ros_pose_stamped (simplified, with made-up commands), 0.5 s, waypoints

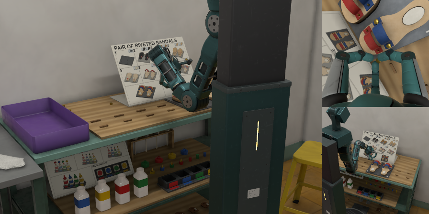R 501 20 91, 25 -31 -92, -61 68 -40, 12, tips 0 -14 136, 13 7 137, -13 7 137. Base. Camera -1265 717 636, 89 -32 -32, -34 -94 -1
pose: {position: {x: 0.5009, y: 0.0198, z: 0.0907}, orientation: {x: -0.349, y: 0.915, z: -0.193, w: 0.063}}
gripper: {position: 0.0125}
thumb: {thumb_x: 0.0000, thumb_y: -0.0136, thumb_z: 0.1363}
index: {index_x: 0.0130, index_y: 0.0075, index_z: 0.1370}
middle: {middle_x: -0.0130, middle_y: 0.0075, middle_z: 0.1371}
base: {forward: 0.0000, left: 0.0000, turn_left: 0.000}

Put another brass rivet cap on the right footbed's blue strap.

pose: {position: {x: 0.5026, y: -0.0986, z: 0.0923}, orientation: {x: -0.170, y: 0.953, z: -0.248, w: 0.038}}
gripper: {position: 0.0000}
thumb: {thumb_x: 0.0000, thumb_y: -0.0137, thumb_z: 0.1363}
index: {index_x: 0.0030, index_y: 0.0015, index_z: 0.1300}
middle: {middle_x: -0.0039, middle_y: 0.0025, middle_z: 0.1301}
